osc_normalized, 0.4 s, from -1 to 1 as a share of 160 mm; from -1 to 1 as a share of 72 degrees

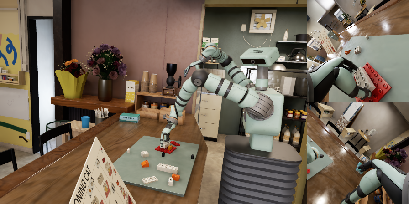R 420 -105 420, 0 0 -100, 100 0 0, 81, tips 13 -10 103, 18 89 104, 3 90 105. L 501 193 49, 0 0 -100, -20 -98 0, 39, tips 13 -5 105, 14 -74 106, 6 -38 52. Base. Camera 216 1400 526, 29 -94 -19, -95 -31 6

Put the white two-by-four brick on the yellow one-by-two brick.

[0.000, 0.000, 0.000, 0.000, 0.000, 0.000, -1.00, 0.000, 0.000, 0.000, 0.000, 0.000, 0.000, 0.000, 0.000, 0.000, -0.024, 0.003, -0.004, 0.000, 0.001, 0.049, 0.41, 0.000, 0.000, 0.000, 0.000, 0.000, 0.000, 0.000, 0.000, 0.000, 0.000, 0.000, 0.000]
